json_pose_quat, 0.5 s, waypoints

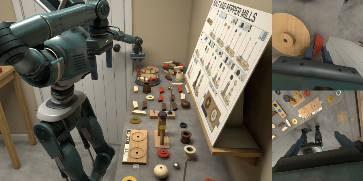R 300 -184 366, 0 0 -100, 0 -100 0, 110. L 148 713 31, -1 0 -100, -96 -30 0, 29. Base. Camera 646 -853 662, -28 85 -45, 95 31 0
{"right": {"position": [0.300, -0.184, 0.366], "rotation": [0.000, -1.000, 0.000, 0.000], "gripper": 0.110}, "left": {"position": [0.148, 0.713, 0.031], "rotation": [0.001, 0.805, -0.594, -0.003], "gripper": 0.029}, "base": [0.000, 0.000, 0.000]}

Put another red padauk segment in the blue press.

{"left": {"position": [0.147, 0.713, 0.015], "rotation": [0.000, 0.805, -0.593, -0.002], "gripper": 0.000}}
